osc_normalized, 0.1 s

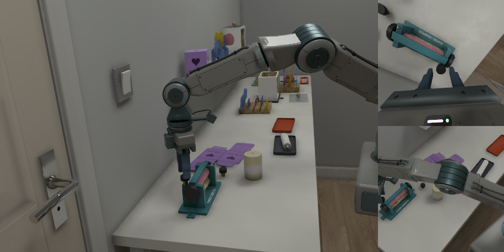R 599 372 119, 1 1 -100, -68 73 0, 41. Base. Camera 122 1201 543, 46 -84 -30, -89 -45 -8

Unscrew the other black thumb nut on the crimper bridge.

[-0.002, 0.002, -0.015, -0.003, 0.002, -0.034, 0.26, 0.000, 0.000, 0.000]
